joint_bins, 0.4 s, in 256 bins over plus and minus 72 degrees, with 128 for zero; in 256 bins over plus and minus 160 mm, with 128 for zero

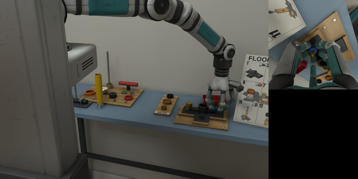R joints 45 84 42 0 54 -131, 562 -497 812, 0 0 -100, 6 100 0, 32, tips 0 -25 147, 23 -8 146, 14 20 146, -14 19 146, -23 -7 146. Torso joints 810. Base. Camera -592 -443 1356, 89 26 -38, 27 -96 -2

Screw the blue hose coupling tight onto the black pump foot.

128 128 127 128 129 76 53 128 128 128 128 128 128 128 128 128 128 128 128 128 128 128 128 128 128 128
